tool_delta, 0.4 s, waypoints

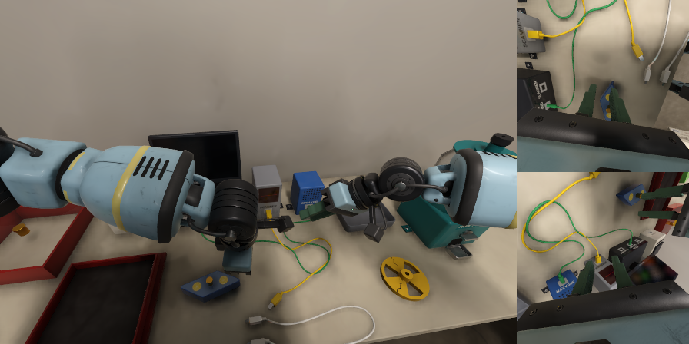R 126 404 339, -66 72 19, -73 -58 -35, 33. L -33 444 252, 1 98 19, -5 19 -98, 25. Base. Camera 558, 0 62 78, 100 0 0

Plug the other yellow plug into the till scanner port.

R504499487490503500500 L531536511489493450500 B500500500
